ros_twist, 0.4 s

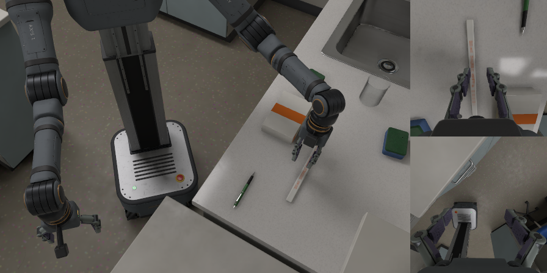R 641 -215 105, 0 0 -100, 0 -100 0, 106. L 547 459 66, 13 -13 -98, -71 -70 0, 36. Camera 1051 37 1079, -54 12 -83, 23 97 0

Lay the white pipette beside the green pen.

right_twist: {linear: {x: 0.000, y: 0.000, z: 0.000}, angular: {x: 0.00, y: 0.00, z: 0.00}}
right_gripper: {position: 0.106}
left_twist: {linear: {x: -0.018, y: 0.055, z: -0.002}, angular: {x: 0.00, y: 0.00, z: 0.00}}
left_gripper: {position: 0.036}
